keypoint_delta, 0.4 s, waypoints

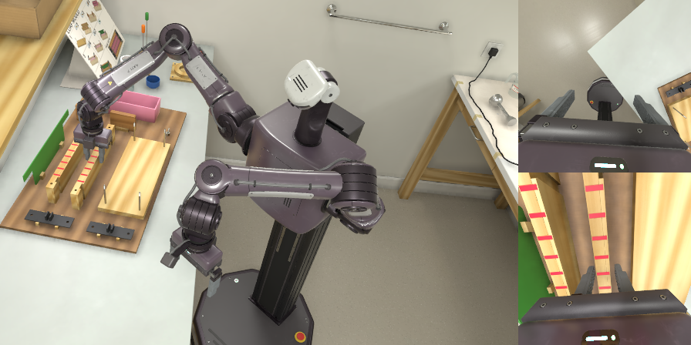R -356 1197 1211, -1 100 0, 99 0 -11, 36. L 14 953 628, 0 100 0, -75 0 66, 110. Base. Camera 1280, 12 69 71, 99 -17 0

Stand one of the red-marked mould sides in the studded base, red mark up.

R499508500538500497467499504 L500500499500500500500501500 B499500500
